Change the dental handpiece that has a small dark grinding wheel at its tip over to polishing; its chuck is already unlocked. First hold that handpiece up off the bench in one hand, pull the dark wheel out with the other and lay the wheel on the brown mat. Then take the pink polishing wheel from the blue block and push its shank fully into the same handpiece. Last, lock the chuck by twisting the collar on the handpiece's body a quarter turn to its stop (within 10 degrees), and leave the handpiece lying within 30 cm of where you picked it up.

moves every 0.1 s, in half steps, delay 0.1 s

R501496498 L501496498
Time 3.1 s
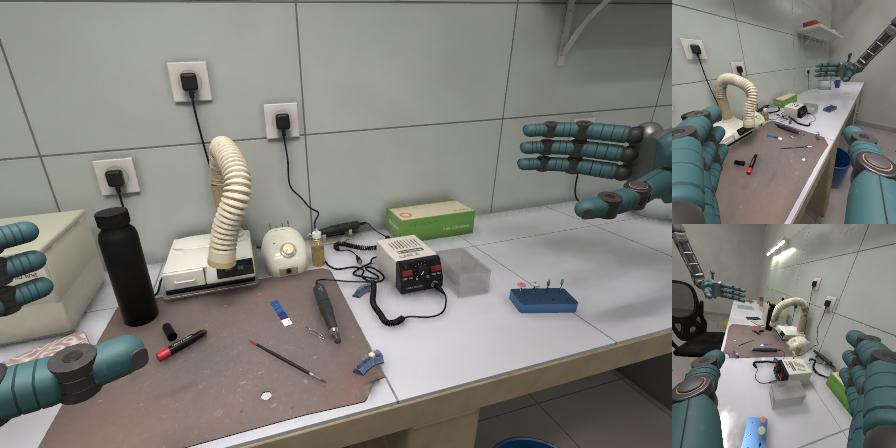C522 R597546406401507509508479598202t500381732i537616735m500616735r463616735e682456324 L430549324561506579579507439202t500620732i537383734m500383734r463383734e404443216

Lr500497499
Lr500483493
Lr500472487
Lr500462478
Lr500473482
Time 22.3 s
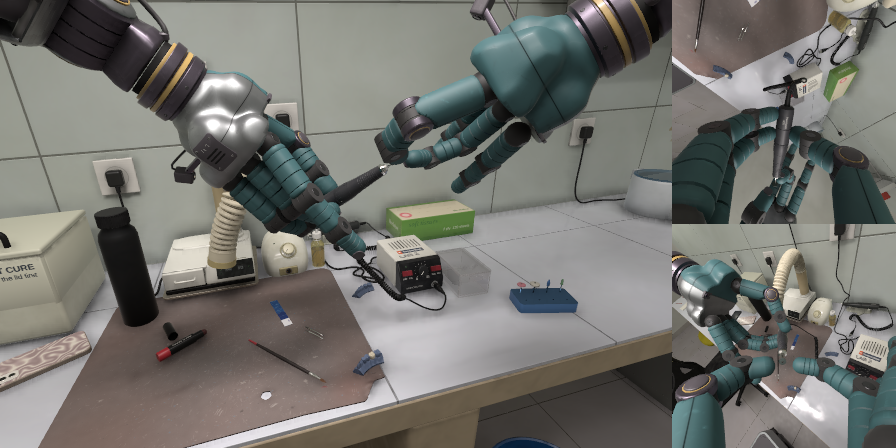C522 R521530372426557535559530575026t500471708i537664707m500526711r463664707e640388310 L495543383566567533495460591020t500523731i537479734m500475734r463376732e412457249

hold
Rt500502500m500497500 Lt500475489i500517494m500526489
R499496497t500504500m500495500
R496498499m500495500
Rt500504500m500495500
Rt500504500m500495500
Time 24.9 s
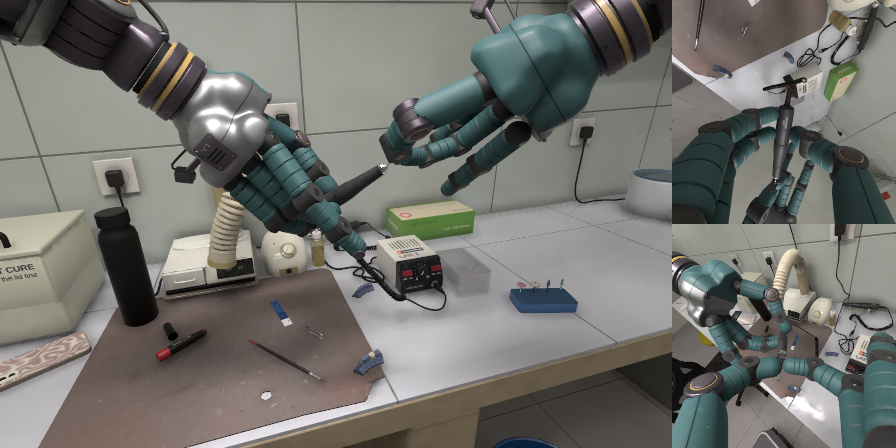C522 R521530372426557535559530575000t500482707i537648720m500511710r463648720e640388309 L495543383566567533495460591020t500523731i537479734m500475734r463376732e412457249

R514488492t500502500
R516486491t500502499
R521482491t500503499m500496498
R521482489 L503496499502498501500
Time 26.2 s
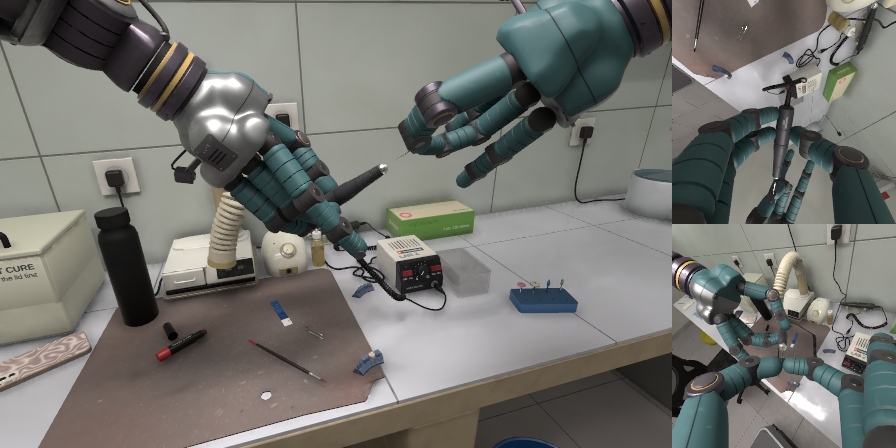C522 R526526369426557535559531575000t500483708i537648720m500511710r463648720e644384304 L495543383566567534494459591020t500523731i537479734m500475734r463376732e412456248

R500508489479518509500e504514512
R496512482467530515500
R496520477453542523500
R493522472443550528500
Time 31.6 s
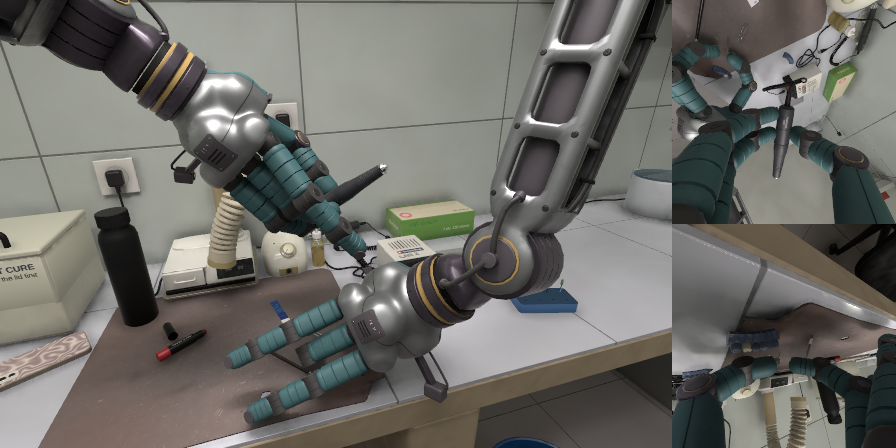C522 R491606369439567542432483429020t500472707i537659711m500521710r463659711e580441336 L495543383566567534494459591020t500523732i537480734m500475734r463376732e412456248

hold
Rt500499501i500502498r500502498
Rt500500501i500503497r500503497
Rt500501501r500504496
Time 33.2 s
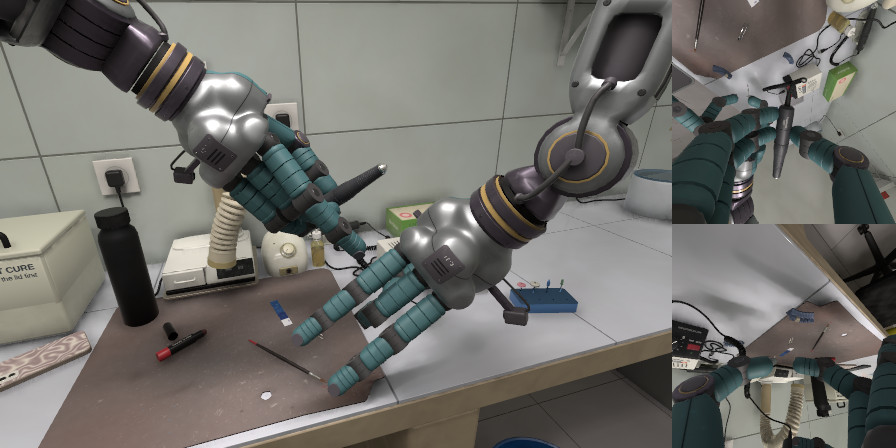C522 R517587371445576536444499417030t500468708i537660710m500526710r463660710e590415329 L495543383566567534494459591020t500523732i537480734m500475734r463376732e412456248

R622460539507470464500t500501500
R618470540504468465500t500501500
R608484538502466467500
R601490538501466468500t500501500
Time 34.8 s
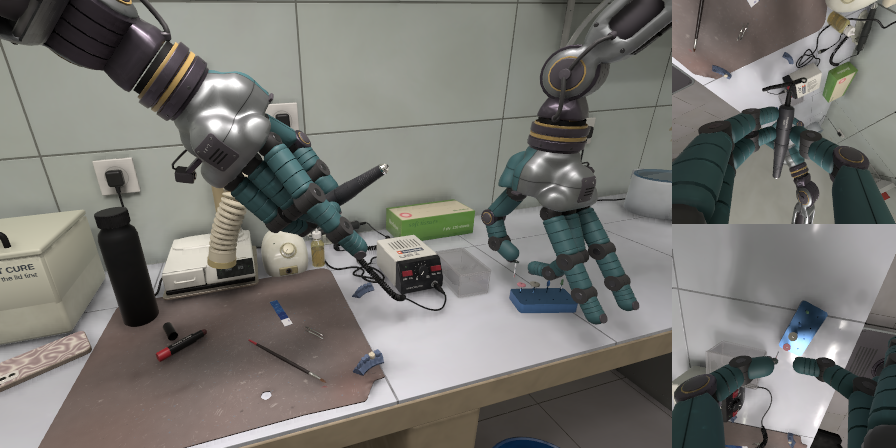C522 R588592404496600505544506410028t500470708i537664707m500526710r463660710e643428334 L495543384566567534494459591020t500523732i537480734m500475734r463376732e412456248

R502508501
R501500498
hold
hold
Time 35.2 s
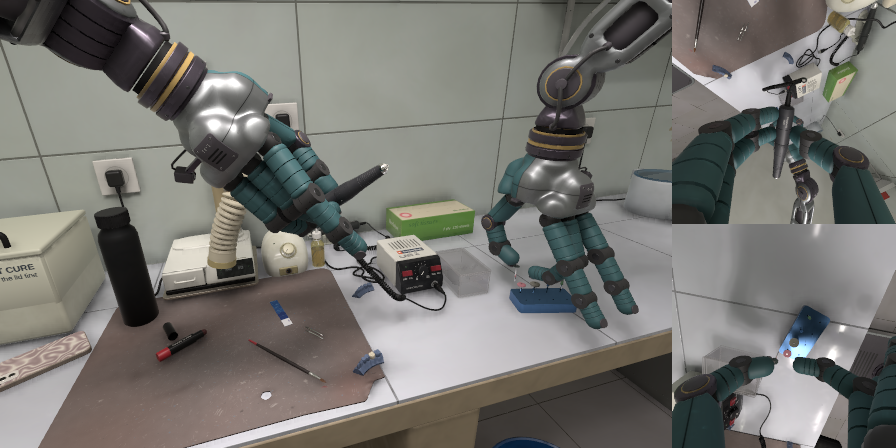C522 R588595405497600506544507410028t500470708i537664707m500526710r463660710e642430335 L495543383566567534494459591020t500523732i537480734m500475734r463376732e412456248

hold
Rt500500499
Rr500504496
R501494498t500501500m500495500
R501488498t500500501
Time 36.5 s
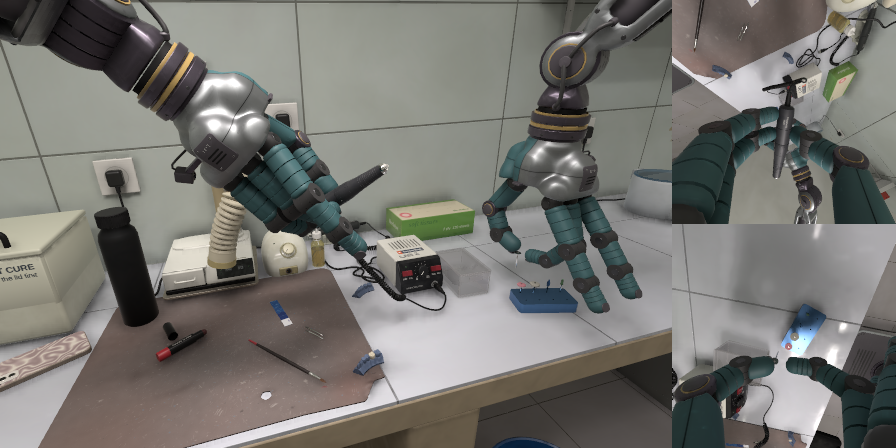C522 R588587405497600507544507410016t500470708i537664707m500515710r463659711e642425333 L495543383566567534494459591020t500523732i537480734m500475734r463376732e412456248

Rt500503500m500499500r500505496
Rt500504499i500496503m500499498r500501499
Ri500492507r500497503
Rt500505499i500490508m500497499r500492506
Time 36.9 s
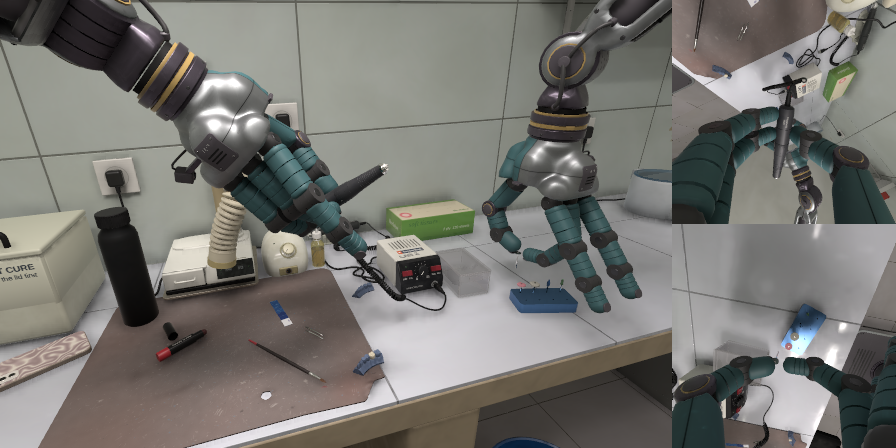C522 R588587405497600506544507410011t500472708i537663708m500511710r463662709e642425333 L495543383566567534494459591020t500523732i537480734m500475734r463376732e412456248

Ri500490508r500490508
Ri500490508m500498500r500491507
Rt500502500i500490507m500498500r500490507
Rt500502500m500498500r500493504
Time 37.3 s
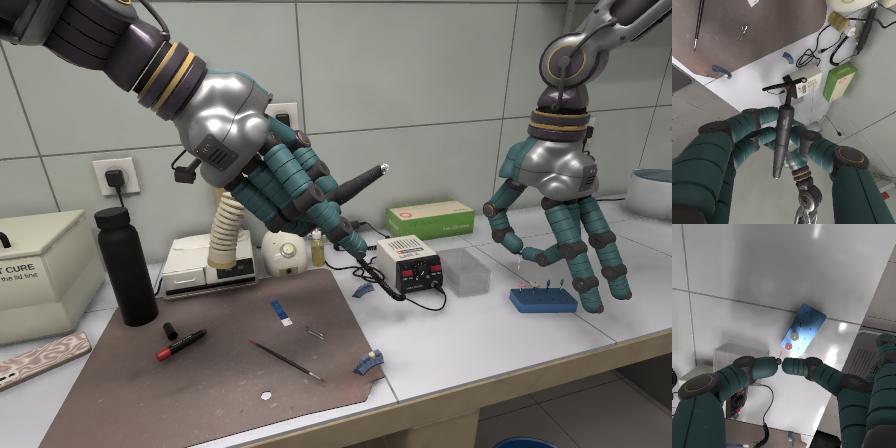C522 R588587405497600506544507410004t500476707i537652717m500508709r463652717e642425333 L495543383566567534494459591020t500523732i537480734m500475734r463376732e412456248

Rt500502500i500497502m500498500r500495503
Rt500502500i500496502m500498500r500495503
Rt500503500i500496502m500498500r500494503
R500496496r500495503
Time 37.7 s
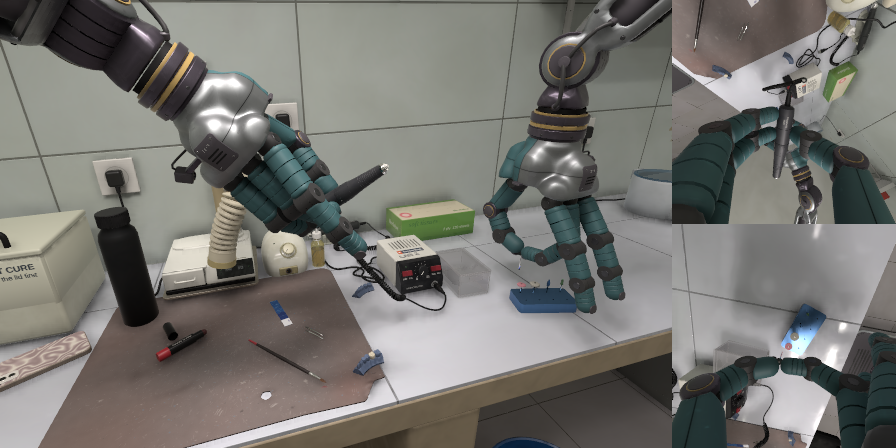C522 R588587405497600506544507410001t500478707i537645722m500507709r463644722e642425333 L495543383566567534494459591020t500523732i537480734m500475734r463376732e412456248

R493492489500504504500i500497502m500497499
R482488479504510508500t500503499m500496499
R465480461506522513500i500498501
R446474446506530519500m500496498
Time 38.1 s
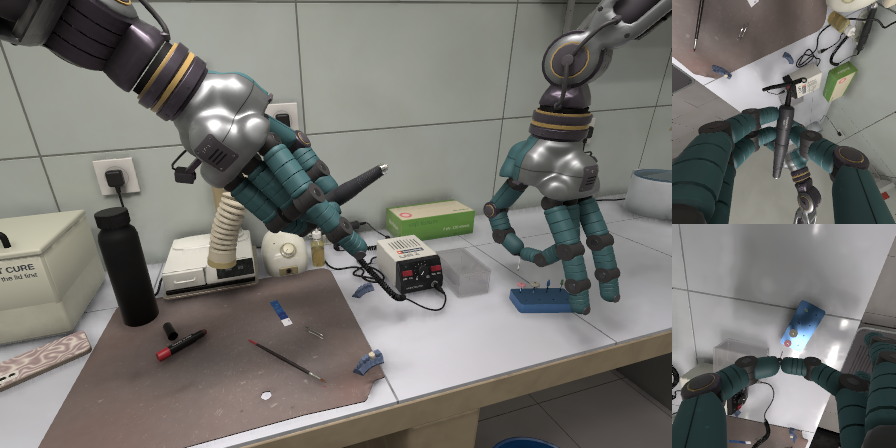C522 R586587403495600507541509409000t500478708i537640725m500507710r463639725e643423332 L495543383566567534494459591020t500523732i537480734m500475734r463376732e412456248

R423470437505538527500
R409474436505544532500
R396480440502546535500e451456488
R392486445499544536500
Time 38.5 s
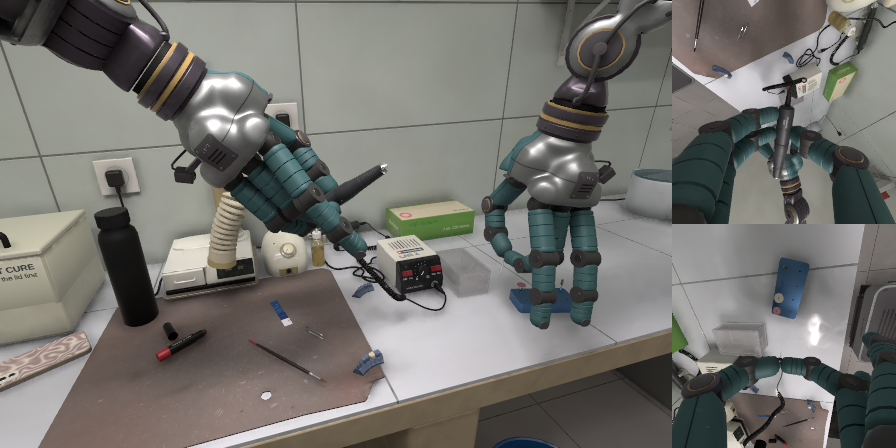C522 R572582392481597515513518403000t500479708i537638725m500507710r463639725e640412327 L495543383566567534494459591020t500523732i537480734m500475734r463376732e412457248

R405490458499536532500
R420496464499530525500 L501496498
R426496468500526523500
R418502463497528526500e392496498
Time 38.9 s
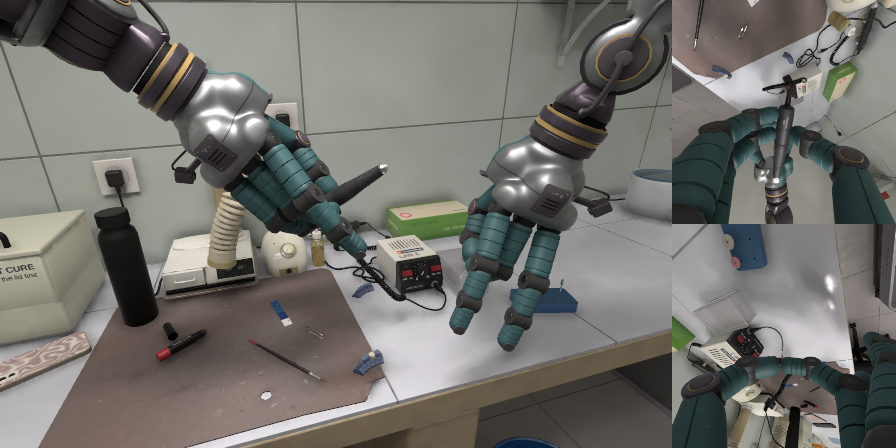C522 R552580384466591524481518403000t500479708i537638725m500507710r463639725e622403325 L495544383566567534494459591020t500523732i537480734m500475734r463376732e412456248

R406506461497532531500e387510500
R396514459497532531500e394524505
R396524463496532528500e407544514
R396532465494528528500e424560521
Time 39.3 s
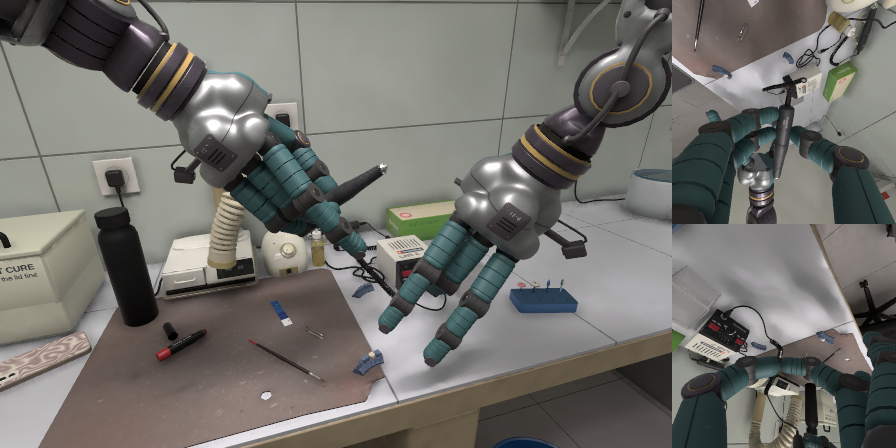C522 R534581377454583531457510410000t500479708i537638725m500507710r463639725e601403324 L495543383566567534494459591020t500523732i537480734m500475734r463376732e412456248

R397536466493524530500e435570527
R398538464493522530500e443578528
R397538466495522530500e446584529
R407542474495518524500
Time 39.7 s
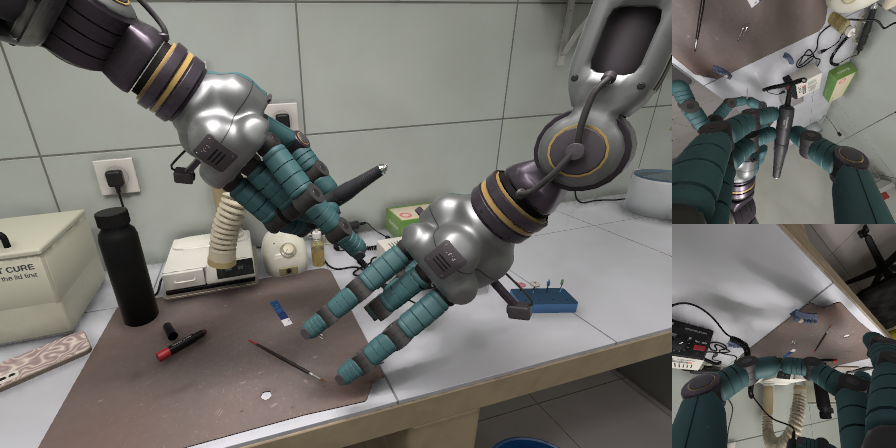C522 R513588371445575537440495420000t500479708i537638725m500507710r463639725e587415328 L495543383566567534494459591020t500523732i537480734m500475734r463376732e412456248

R419544483497514520500
R438542494497508514500
R456542503498504510500
R471536508
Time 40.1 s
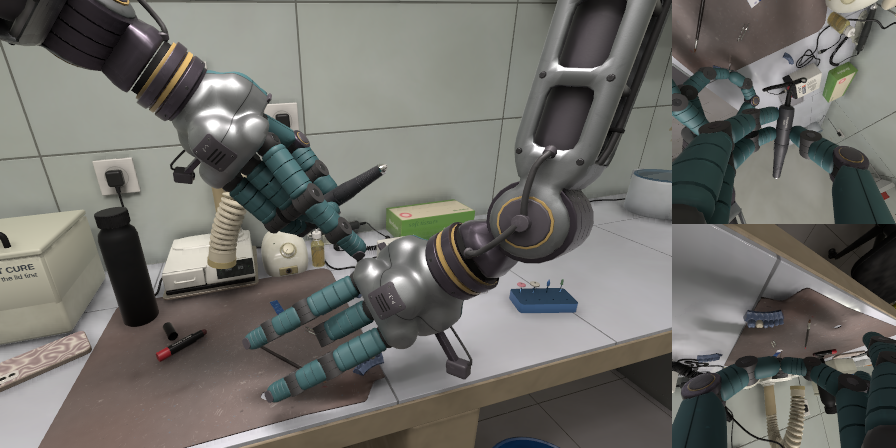C522 R496597367440568542432484428000t500479708i537638725m500507710r463639725e577430331 L495543383566567534494459591020t500523732i537480734m500475734r463376732e412456248

R485532505
R492520504
R499512502
R500506500500500500500
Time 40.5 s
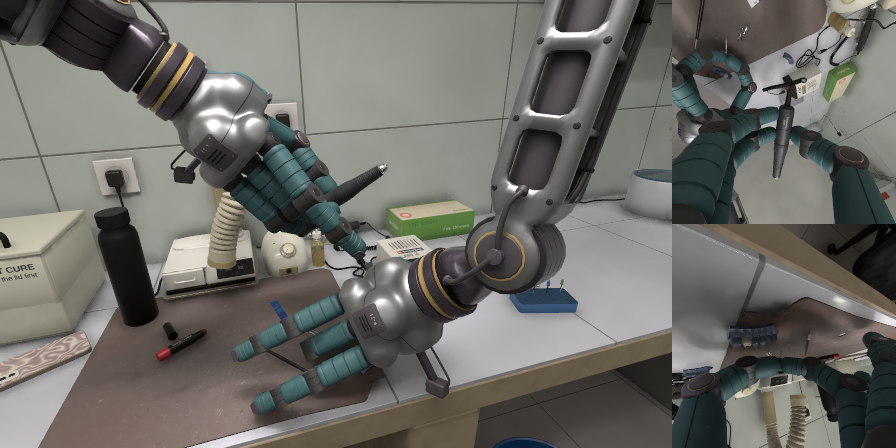C522 R491604369439567542432482429000t500479708i537638725m500507710r463639725e575438333 L495543383566567534494459591020t500523732i537480734m500475734r463376732e412456248

hold
hold
hold
hold
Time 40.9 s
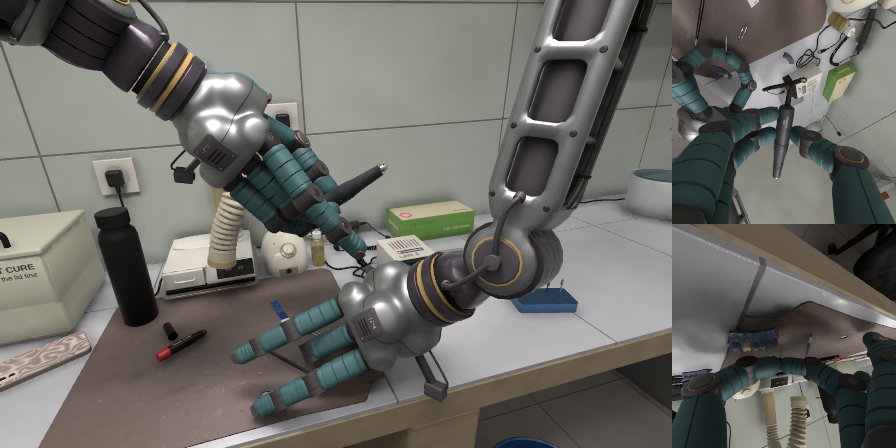C522 R491605369439567542432482429000t500479708i537638725m500507710r463639725e575439334 L495543383566567534494459591020t500523732i537480734m500475734r463376732e412456248

R503498499t500502499m500497498
Rt500501500m500499500
Rt500499500m500501500
Rt500498500m500502500
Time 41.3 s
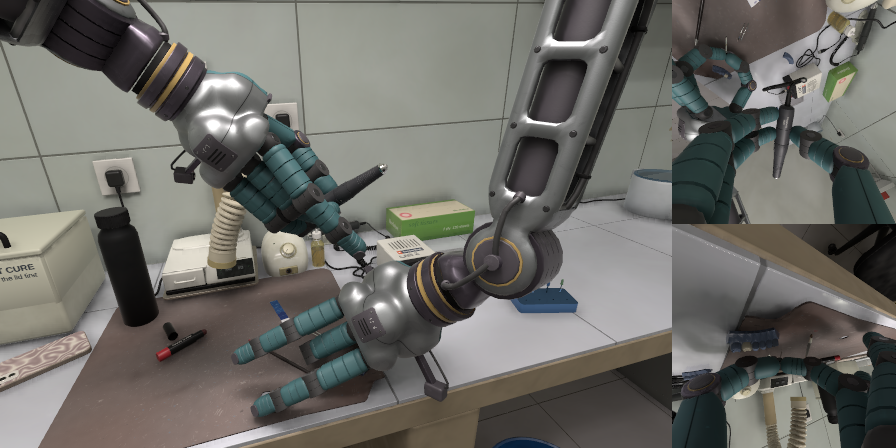C522 R491606369439567542432482429000t500478708i537638725m500507710r463639725e575439334 L495543383566567534494459591020t500523732i537480734m500475734r463376732e412456248

Rt500497500m500503500
Rt500497500m500503500
Rt500493500i500507496m500510500r500507496
Rt500491500i500516489m500513500r500516489
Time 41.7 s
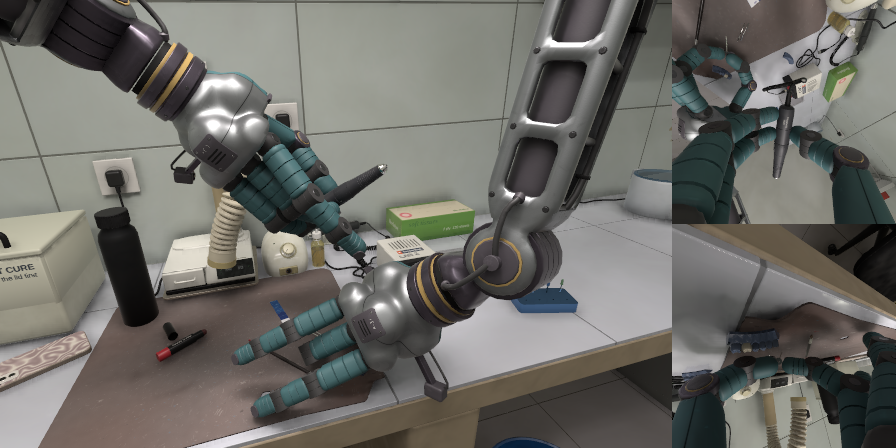C522 R491606369439567542432482429006t500476708i537638725m500510710r463639725e575439334 L495543383566567534494459591020t500523732i537480734m500475734r463376732e412456248

Rt500494500i500519487r500519486
Rt500499500i500517487r500517487
Rt500503499i500511491r500511491 Lt500476490i500515494m500529486
Rt500505500i500507495r500506495
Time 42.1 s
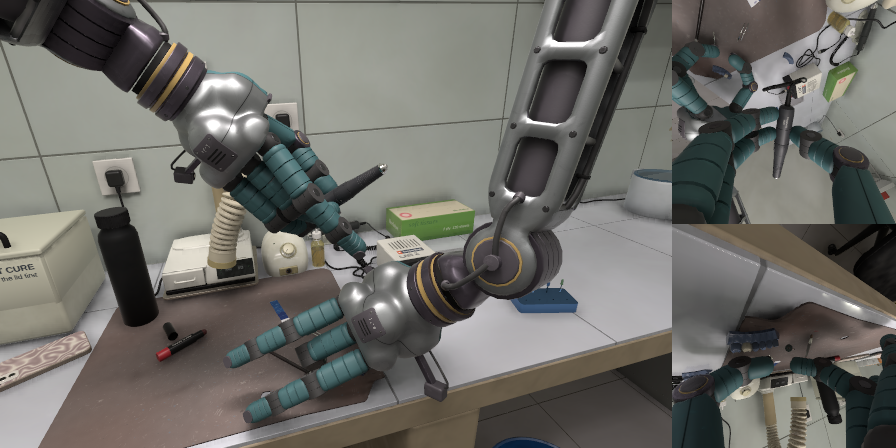C522 R491606369439567542432482429023t500470708i537660710m500522710r463660710e575439334 L495543383566567534494459591020t500523732i537480734m500475734r463376732e412456248

Rt500505500i500504497r500503497
hold
hold
Rr500501499
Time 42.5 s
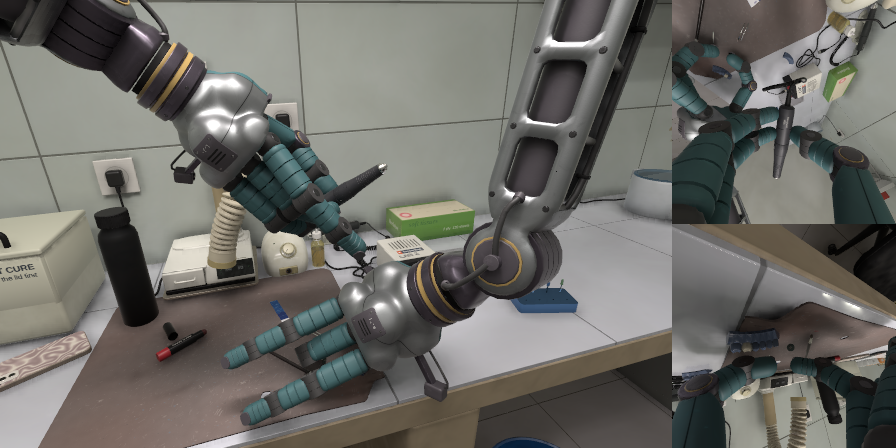C522 R491606369439567542432482429019t500475708i537664706m500522710r463663707e575439334 L495543383566567534494459591020t500523732i537480734m500476733r463376732e412456248

R501498498
Rr500501500
R498498499
R500498500
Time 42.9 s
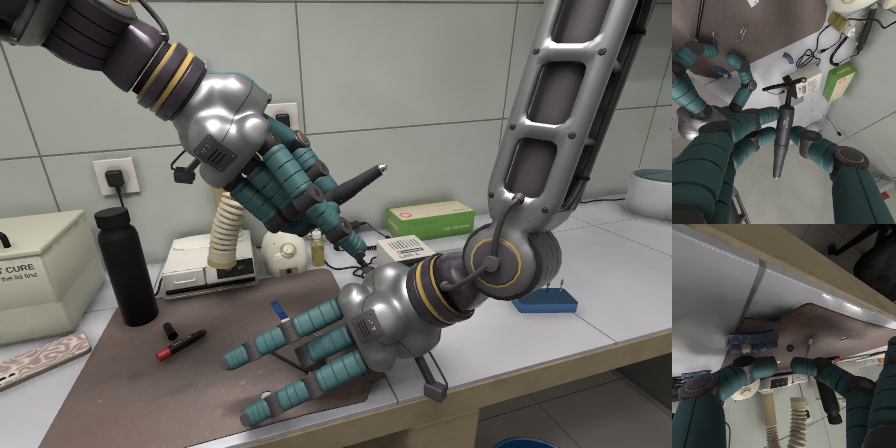C522 R491606369439567542432482429019t500475708i537664707m500522710r463665706e575440334 L495543383566567534494459591020t500524732i537480734m500476733r463376732e412456248

R500498500
hold
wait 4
R506488496t500496500m500504500
R511478493
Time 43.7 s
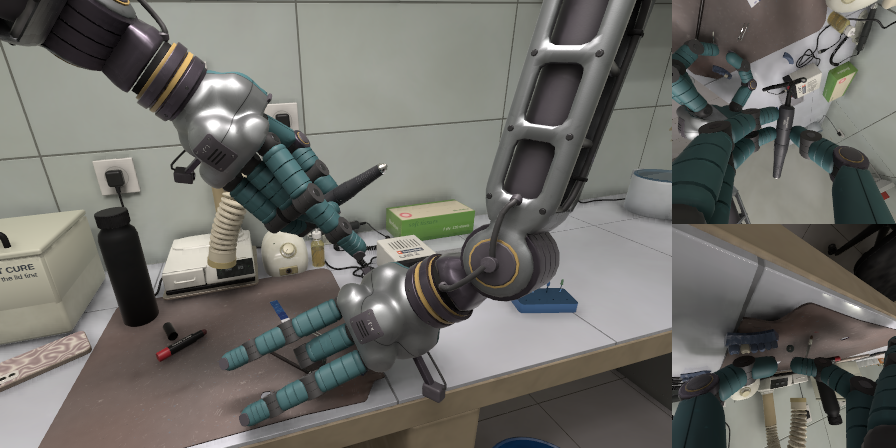C522 R491606369439567542432482429019t500475708i537664707m500522710r463664707e574440334 L495543383566567534494459591020t500524732i537480734m500476733r463376732e412456248

R521462491t500497500m500503500
R532452488501498496500
R551442495503492493500
R568438502503486486500
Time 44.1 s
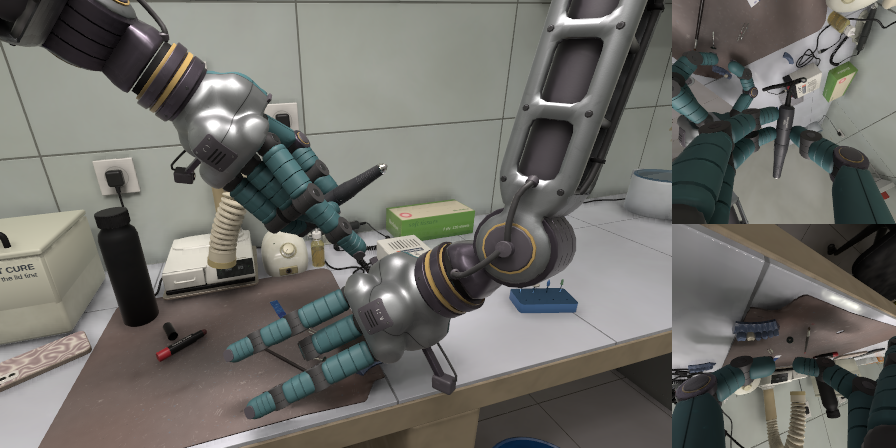C522 R494600368439567542432483428026t500472708i537664707m500526711r463664707e577434333 L495543383566567534494459591020t500524732i537480734m500476733r463376732e412456248

R592442515504482478500e548416480
R607446523506476472500e552412475
R617450531507474469500
R621452536508472467500
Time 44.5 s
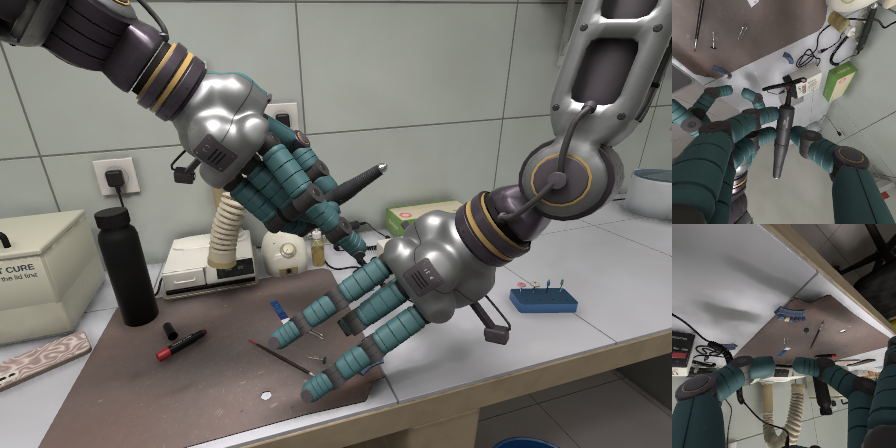C522 R511589370444574537440495420026t500472708i537664707m500526711r463664707e586417329 L495543383566567534494459591020t500524732i537480734m500476733r463376732e412456248

R623458537506470466500
R621466536505468463500
R609478534504468467500
R593488532502470471500
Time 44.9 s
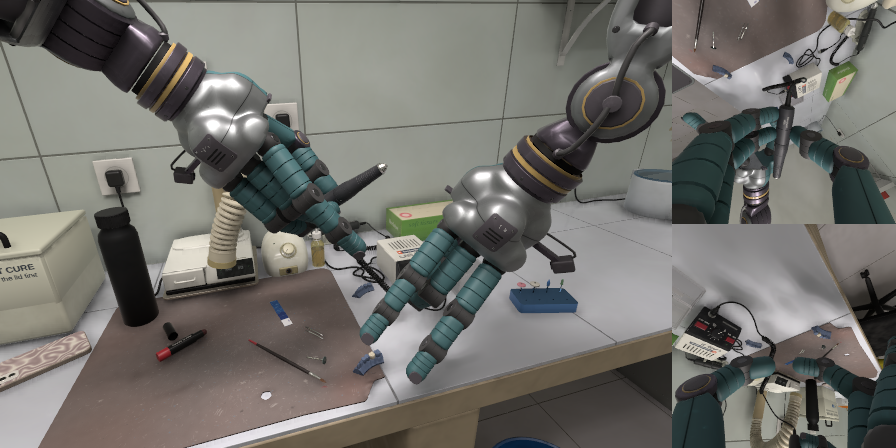C522 R534582376454584530460511409026t500472708i537664707m500526711r463664707e600403324 L495543383566567534494459591020t500524732i537480734m500476733r463376732e412457248

R587496530500472472500
R579496529500474477500
R573496527501476479500e616538515
R566498523501478481500e585536512
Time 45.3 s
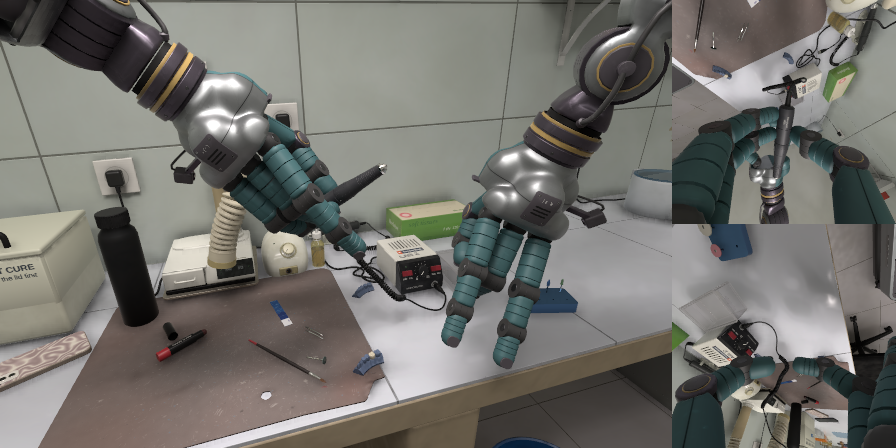C522 R552581382466591523483518403026t500472708i537664707m500526711r463664707e622404325 L495544383566567534494459591020t500524732i537480734m500476733r463376732e412456248

R563500521499476480500e564534511
R578506531498470476500e563544513
R593514541498462471500e557556519
R598524553497458469500
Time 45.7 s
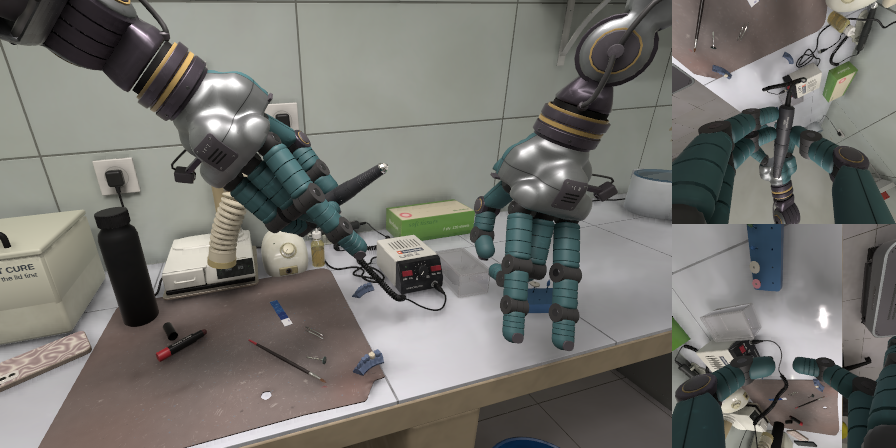C522 R565582387476596517504518402026t500472708i537664707m500526711r463664707e637409327 L495543383566567534494459591020t500524732i537480734m500476733r463376732e412456248

R585530557495460473500 L503494499
R566540552496466477500
R551544547496474482500
R533540532499484487500
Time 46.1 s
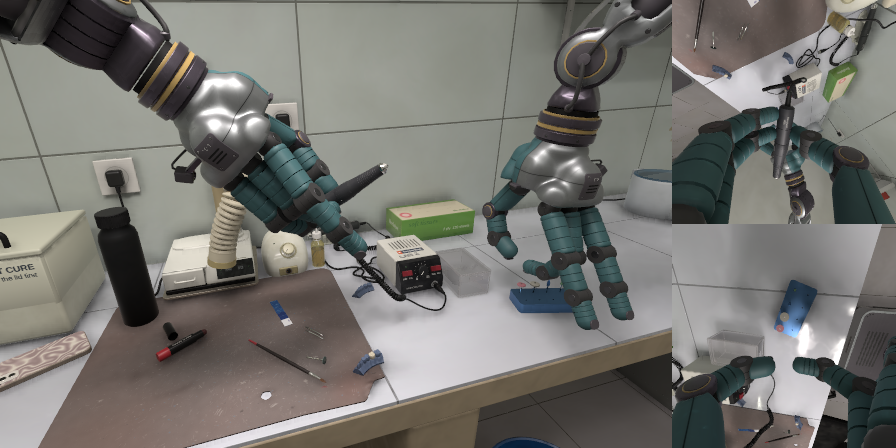C522 R583588398491599508536510407026t500472708i537664707m500526711r463664707e645423331 L495543383566567534494459591020t500524732i537480734m500476733r463376732e412456248

R518530520503492493500
R508520507
R501508503504500500500
R498500499
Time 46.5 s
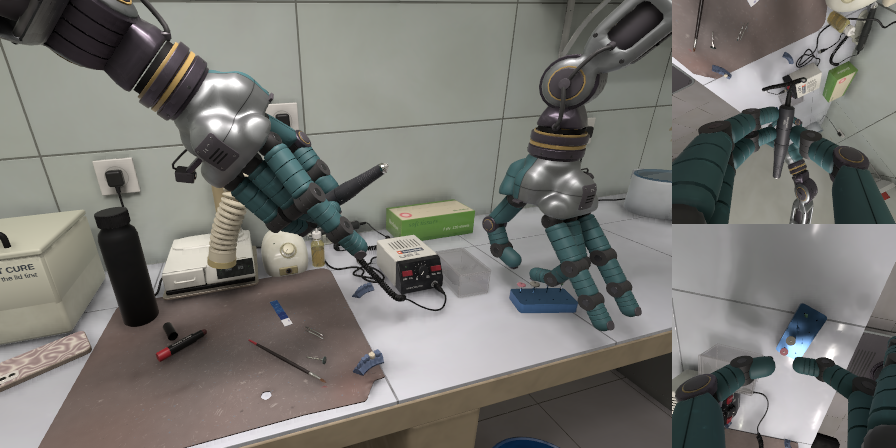C522 R588595403497600505544506410026t500472708i537664707m500526711r463664707e644431335 L495543383566567534494459591020t500524732i537480734m500476733r463376732e412456248

hold
hold
hold
R501502498
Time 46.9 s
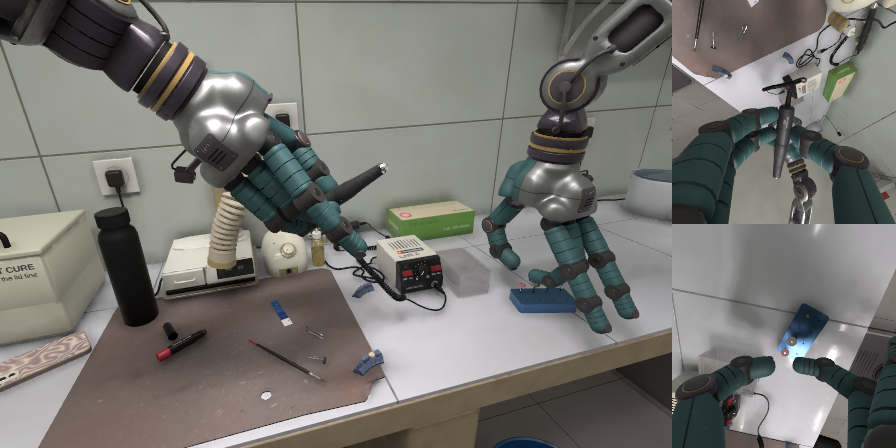C522 R588596403497600506544507410026t500472708i537664707m500526711r463664707e643431335 L495543383566567534494459591020t500524732i537480734m500476733r463376732e412456248

R501512498
R501522498
R501530498
R501528498
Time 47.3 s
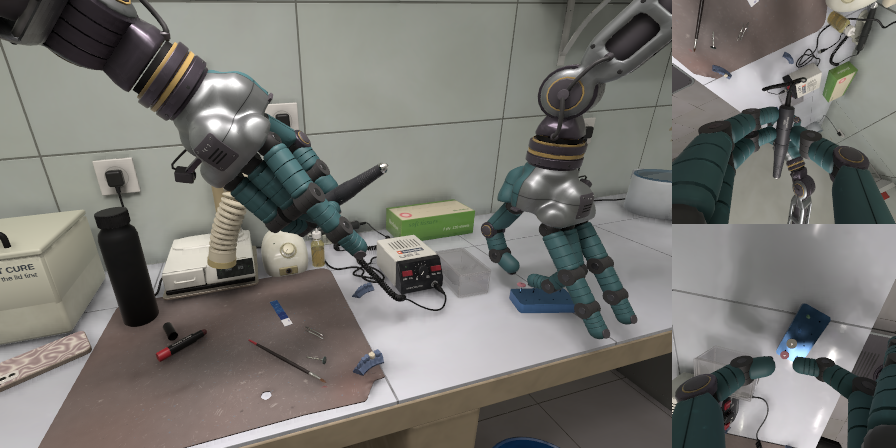C522 R588599403497600506544507410026t500472708i537664707m500526711r463664707e643433336 L495543383566567534494459591020t500524732i537480734m500476733r463376732e412456248

R501520498
R501510498
R501504498
R501500498
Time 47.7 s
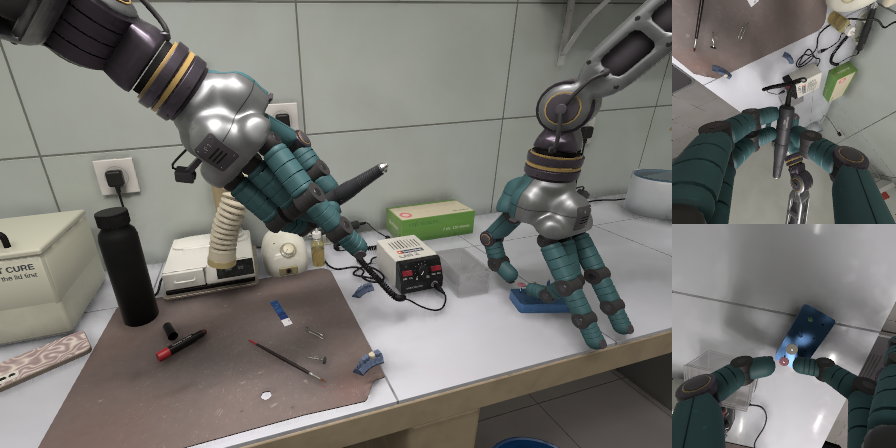C522 R588603403497600506544507410026t500472708i537664707m500526711r463664707e642436337 L495543383566567534494459591020t500524732i537480734m500476733r463376732e412456248

hold
hold
Rt500506500m500495500
hold
Rt500506500m500495500
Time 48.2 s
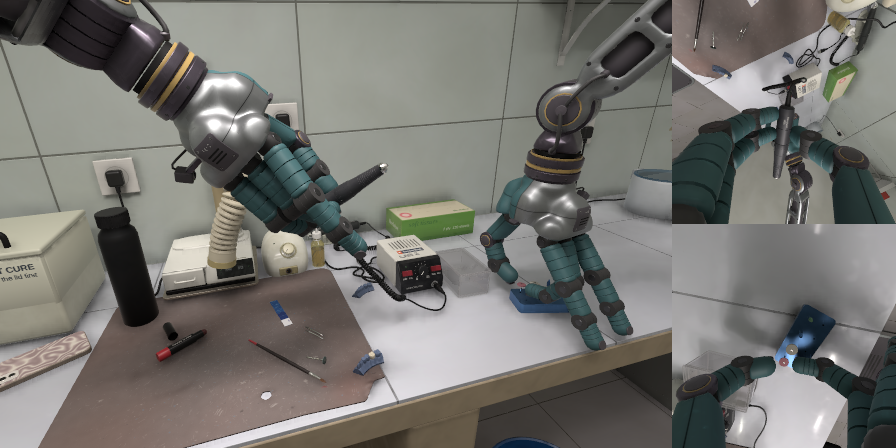C522 R588604403497600506544507410022t500474708i537664707m500524711r463664707e642436337 L495543383566567534494459591020t500524732i537480734m500476733r463376732e412456248

Rt500504500m500495500
Rt500503500m500495500
Rt500503500m500495500
Rt500499500m500499500
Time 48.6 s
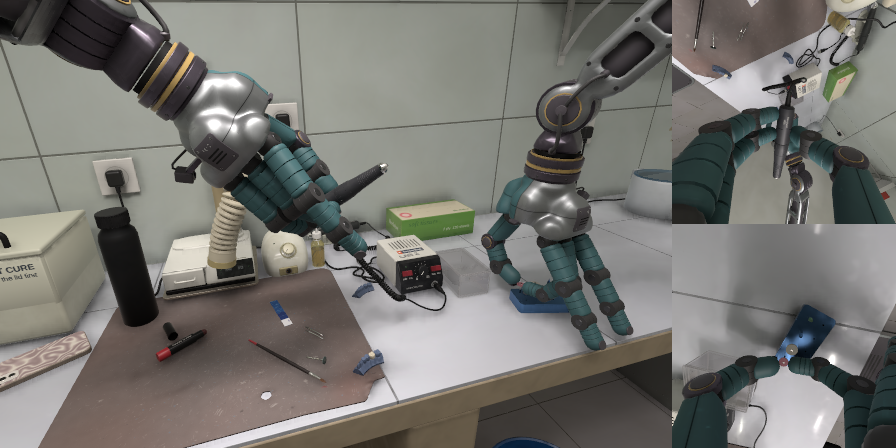C522 R588604403497600506544507410011t500478708i537664707m500518711r463664707e642436337 L495543383566567534494459591020t500524732i537480734m500476733r463376732e412456248

Rt500500498i500498501m500498498r500498502
Rt500501498i500492506m500497498r500492507
Ri500490508m500497498r500488510
Rt500503499i500490508m500496499r500488510
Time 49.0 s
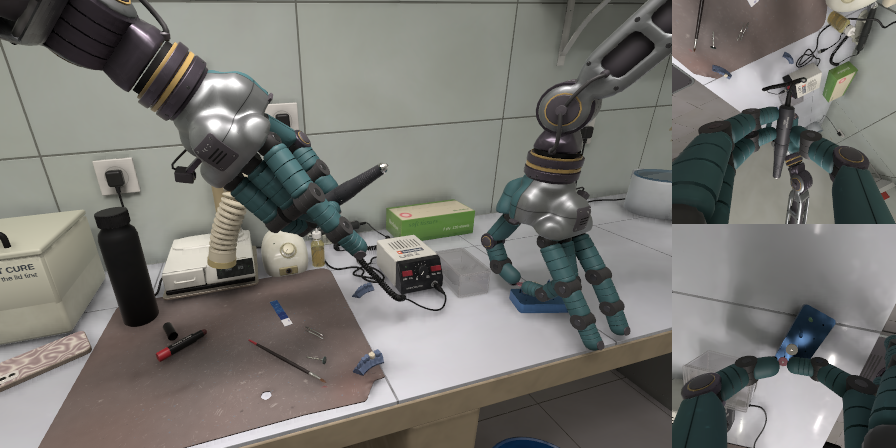C522 R588604403497600506544507410010t500479707i537658712m500517710r463658712e642436337 L495543383566567534494459591020t500524732i537480734m500476733r463376732e412456248

Ri500490508r500490508
Ri500490507r500492506
Ri500489507
Ri500489507
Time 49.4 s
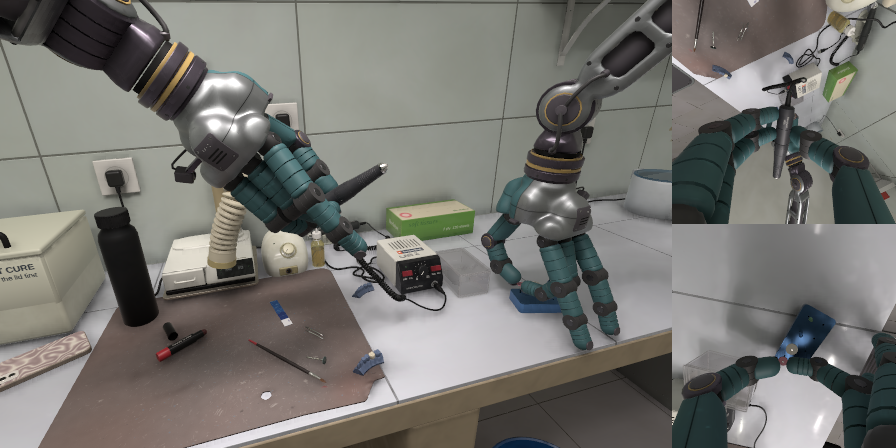C522 R588604403497600506544507410008t500479707i537647720m500516710r463648720e642436337 L495543383566567534494459591020t500524732i537480734m500476733r463376732e412456248

Ri500489506r500499501
R501496498i500490506r500498501
R501494498
R501492498
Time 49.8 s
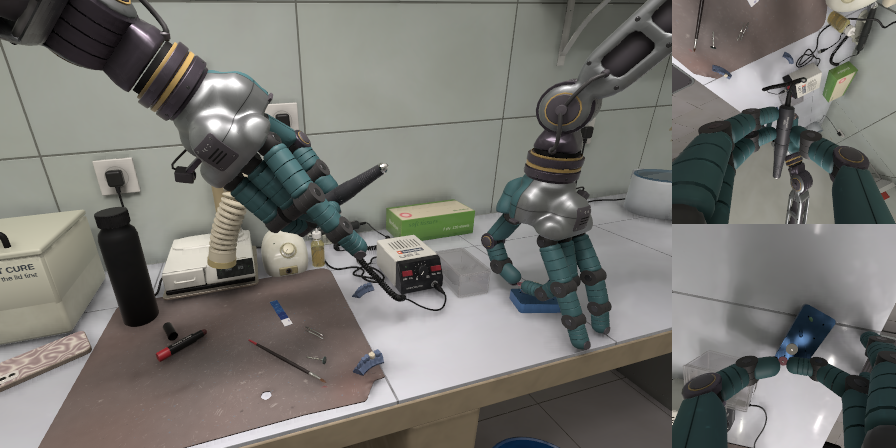C522 R588603403497600506544507410008t500480707i537634727m500516710r463644723e642436337 L495543383566567534494459591020t500524732i537480734m500476733r463376732e412456248

R501492498t500502499i500498501m500497498r500497502
R501492498t500502500m500497499r500496503 Lm500528487
hold
Rr500499501
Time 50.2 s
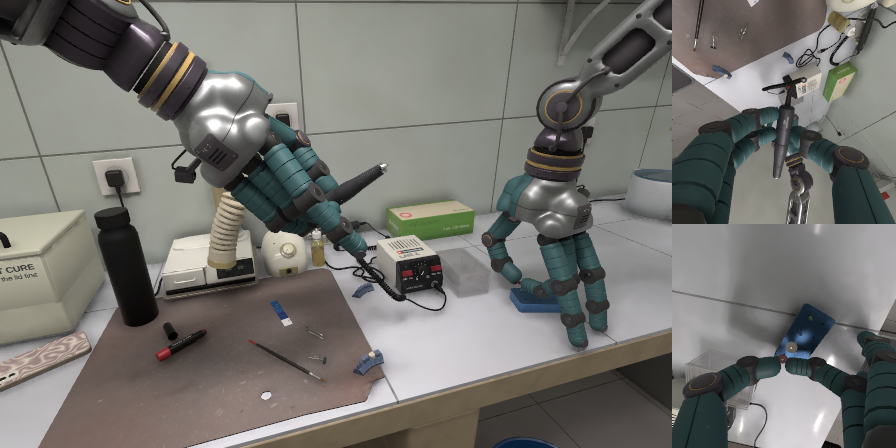C522 R588602403497600506544507410005t500481707i537631729m500514709r463641725e642435337 L495543383566567534494459591020t500524732i537480734m500476733r463376732e412456248

Rt500503499r500502498
Rr500504497
Rm500498499
Rm500497499r500498501
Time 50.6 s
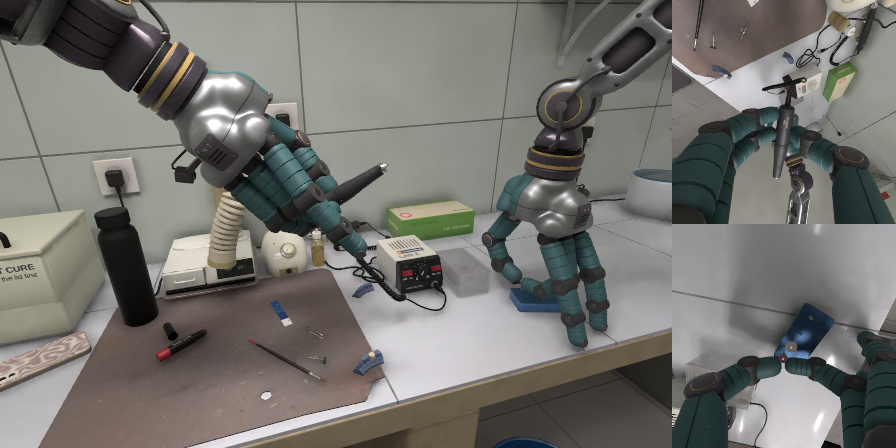C522 R588602403497600506544507410004t500481707i537631729m500514710r463643723e642435337 L495543383566567534494459591020t500524732i537480734m500476733r463376732e412456248

hold
hold
Rt500501500m500499500r500499500
Rt500500499m500500499r500503498
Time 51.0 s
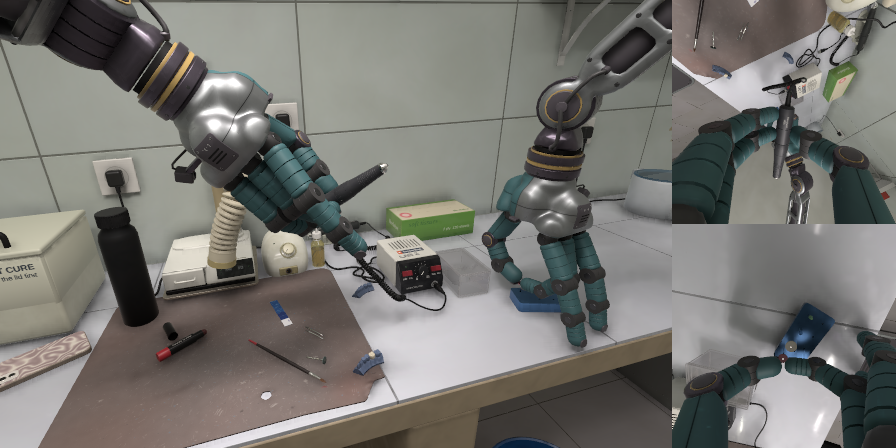C522 R588602403497600506544507410004t500482708i537631729m500513710r463640725e642435337 L495543383566567534494459591020t500524732i537480734m500476733r463376732e412456248

Rt500499500m500501500
Rt500498500m500502500
Rt500497500m500503500
Rt500496500m500504500
